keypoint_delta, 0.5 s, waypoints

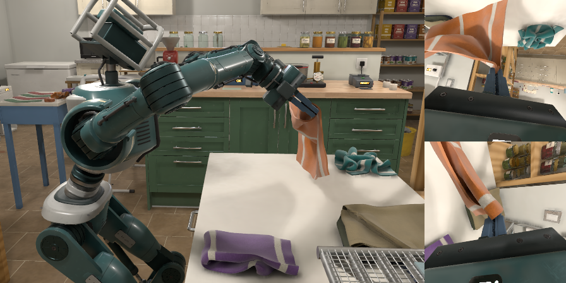R 257 203 978, 78 62 -4, 62 -78 -2, 3. L 274 203 1310, 69 62 -37, 47 0 88, 4. Base. Camera 1312, 0 28 96, 100 0 0

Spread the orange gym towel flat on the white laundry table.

R518499498496505499491513499 L516502500495503497499503505 B500500500
